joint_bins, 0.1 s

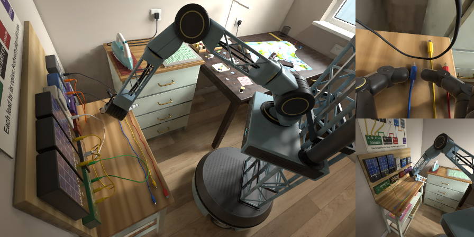R joints -9 61 20 89 -96 56 -138, 890 136 755, 56 -51 -65, -64 -76 6, 19, tips 0 -22 157, 30 122 159, 0 20 160, -30 125 157. Torso joints 447. Base. Camera 335 702 1519, 18 -64 -75, -92 -37 10

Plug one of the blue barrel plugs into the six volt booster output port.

128 129 128 127 128 128 128 31 128 128 128 128 128 128 128 128 128 128 128 128 128 128 128 128
